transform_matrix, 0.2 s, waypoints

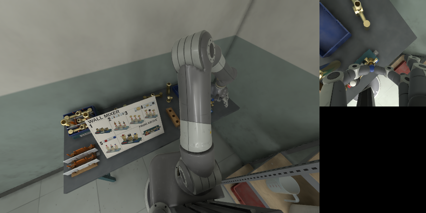R 521 -321 149, 16 -18 -97, -46 -89 9, 10, tips 0 -20 158, 30 95 176, 0 13 160, -30 94 176. Camera 13 147 821, 59 -8 -80, -13 -99 0
matrix: 0.875 -0.456 0.161 0.521 -0.427 -0.885 -0.184 -0.321 0.226 0.092 -0.970 0.149; gripper: 0.010; thumb: 0.000 -0.020 0.158; index: 0.030 0.095 0.176; middle: 0.000 0.013 0.160; ring: -0.030 0.094 0.176

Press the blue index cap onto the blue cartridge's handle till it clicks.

matrix: 0.879 -0.448 0.162 0.522 -0.418 -0.888 -0.191 -0.322 0.229 0.100 -0.968 0.138; gripper: 0.000; thumb: 0.000 -0.002 0.147; middle: 0.000 -0.014 0.142
